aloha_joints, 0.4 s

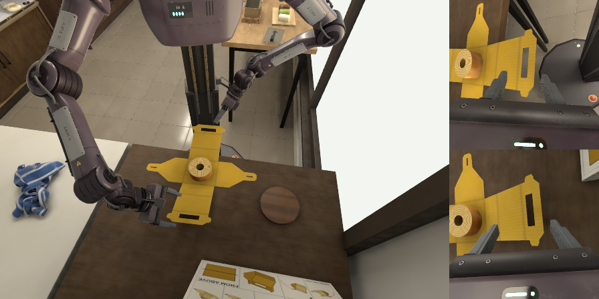R joints 50 32 -74 56 -60 9 32, 510 -138 103, -5 53 -85, 95 -25 -21, 90. L joints 1 54 -104 110 32 -15 -38, 89 57 76, 29 -59 -75, -84 22 -50, 58. Torso joints 936. Base. Camera 803 -3 833, -57 7 -82, 13 99 -1
[0.013, 0.947, -1.822, 1.923, 0.562, -0.264, -0.669, 0.53, 0.877, 0.563, -1.295, 0.984, -1.039, 0.160, 0.550, 0.82, 0.936, 0.000, 0.000, 0.000]

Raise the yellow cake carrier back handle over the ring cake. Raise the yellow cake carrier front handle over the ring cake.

[0.013, 0.946, -1.821, 1.919, 0.559, -0.262, -0.663, 0.53, 0.874, 0.563, -1.296, 0.984, -1.035, 0.159, 0.548, 0.82, 0.936, 0.000, 0.000, 0.000]
